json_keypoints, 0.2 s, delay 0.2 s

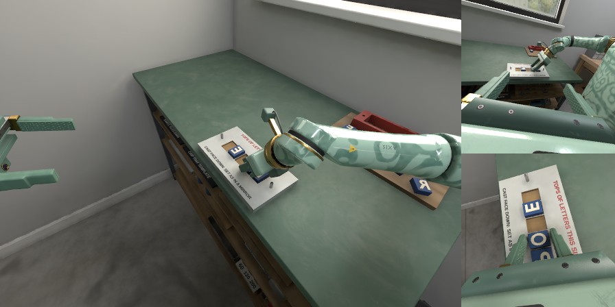R 517 -59 37, 49 33 -80, 56 -83 0, 48. L 399 275 214, 29 -93 -21, -95 -30 -2, 110. Base. Camera 172 0 432, 69 0 -72, -1 -100 0
{"right": {"points": [458.3, -99.3, 133.7, 498.3, -31.3, 37.2, 536.3, -87.3, 37.2]}, "left": {"points": [363.8, 386.5, 238.2, 337.1, 255.3, 212.3, 461.2, 293.8, 214.7]}, "base": [0.0, 0.0, 0.000]}

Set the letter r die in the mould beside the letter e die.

{"right": {"points": [458.3, -100.7, 143.2, 498.0, -32.9, 46.7, 535.6, -87.2, 46.7]}, "left": {"points": [363.8, 386.4, 238.3, 337.1, 255.1, 212.3, 461.2, 293.7, 214.8]}, "base": [0.0, -0.1, 0.000]}
